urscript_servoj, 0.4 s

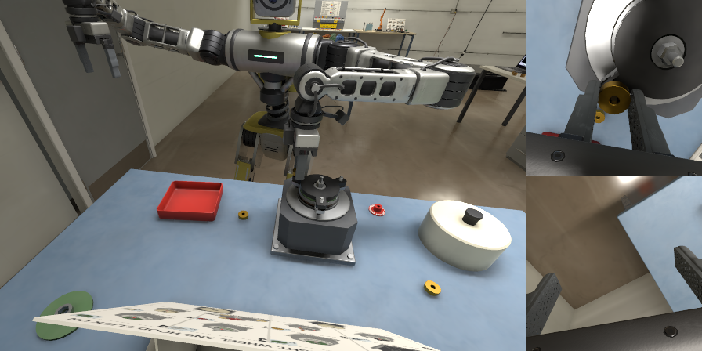R joints 130 80 -102 103 -77 115 -151, 350 -420 332, 0 0 -100, 7 100 0, 110. L joints 89 55 -88 120 90 -91 -4, 377 202 169, 0 0 -100, 93 37 0, 28. Torso joints 398. Base. Camera 870 303 498, -76 -30 -57, -38 92 2
servoj([2.2700, 1.3970, -1.7789, 1.7934, -1.3368, 2.0068, -2.6329]) # right
rq_move(0) # right
servoj([1.5569, 0.9615, -1.5338, 2.0952, 1.5757, -1.5956, -0.0633]) # left
rq_move(190) # left
set_torso([0.398])
set_base([0.000, 0.000, 0.0000])

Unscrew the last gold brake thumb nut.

servoj([2.2661, 1.3996, -1.7815, 1.7973, -1.3392, 2.0013, -2.6328]) # right
servoj([1.5639, 0.9645, -1.5495, 2.0944, 1.5720, -1.5821, 0.9043]) # left
rq_move(209) # left
set_torso([0.400])
set_base([0.000, 0.000, 0.0003])
